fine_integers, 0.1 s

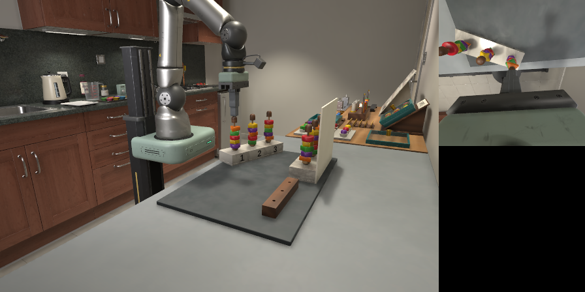R 382 -120 172, 0 0 -100, -3 -100 0, 0. Base. Camera 761 -892 314, -47 84 -28, 87 49 -2
38209,-12002,17212,31392,-429,74,0,0,0,0

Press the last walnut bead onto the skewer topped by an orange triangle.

38209,-12002,16512,31390,-438,75,1,-3,-1,0
